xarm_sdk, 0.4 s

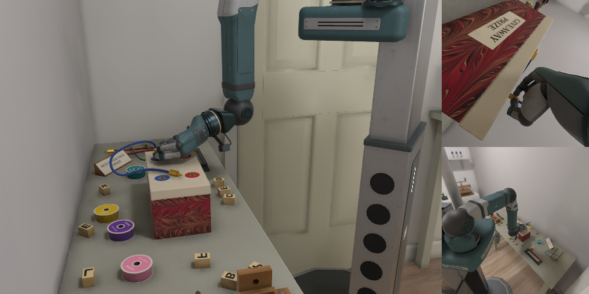R 345 523 927, 86 42 -28, -45 89 -4, 0, tips 16 35 106, 19 56 107, 6 45 63. Base. Camera -278 1175 1241, 52 -79 -32, -84 -55 -2
arm.set_servo_cartesian([344.6, 523.1, 926.8, -172.2, 73.6, -145.8])
arm.set_gripper_position(2)
arm.move_thumb(16.1, 35.3, 106.4)
arm.move_index(18.6, 56.3, 107.5)
arm.move_middle(6.2, 44.8, 62.8)
base.move(0.0, 0.0, 0.0)

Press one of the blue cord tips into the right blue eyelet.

arm.set_servo_cartesian([343.3, 520.1, 914.1, -170.2, 75.1, -143.7])
arm.set_gripper_position(3)
arm.move_thumb(19.6, 51.2, 97.8)
arm.move_index(21.9, 41.5, 97.7)
arm.move_middle(6.3, 44.8, 62.7)
base.move(0.1, 0.0, 0.0)
